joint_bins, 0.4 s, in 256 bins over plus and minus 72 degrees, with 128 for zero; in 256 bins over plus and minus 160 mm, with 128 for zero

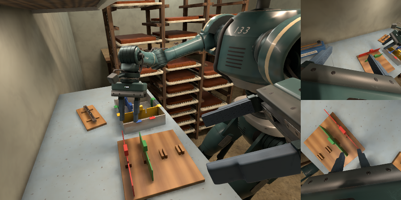R joints 71 6 -66 83 -112 87 -2, 489 90 949, 11 33 -94, 95 -33 0, 39. L joints -8 42 63 136 -97 90 -14, 349 417 1111, 87 -22 -44, -31 -94 -14, 110. Torso joints 380. Base. Camera 439 584 1261, -5 -89 -45, -99 8 -6

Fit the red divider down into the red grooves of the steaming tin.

135 102 126 83 140 123 74 90 128 128 128 128 128 128 128 255 128 128 128 128
